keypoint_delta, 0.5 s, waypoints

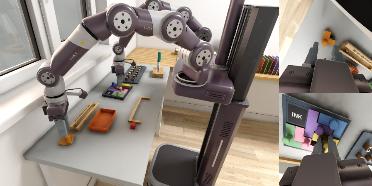R -111 472 939, 0 100 0, -22 0 97, 16. L -274 437 484, 0 100 0, -21 0 98, 38. Base. Camera 518, 1 50 87, 100 -3 0

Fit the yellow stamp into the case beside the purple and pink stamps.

R499510501497499517504499485 L500500500 B500500500
